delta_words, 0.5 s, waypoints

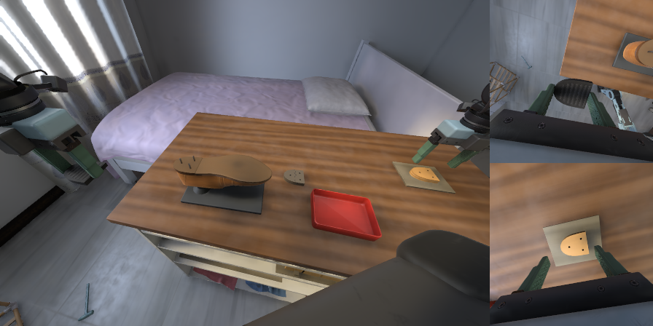R 569 343 353, -1 100 1, 98 1 -21, 85. L -331 241 225, 2 100 1, 99 -2 -17, 62. Base. Head -18 45. Camera 416, 0 71 71, 100 0 0

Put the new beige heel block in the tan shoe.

R right 5 down 51 away 1 tipnear 1 L right 0 close 10 B500500500
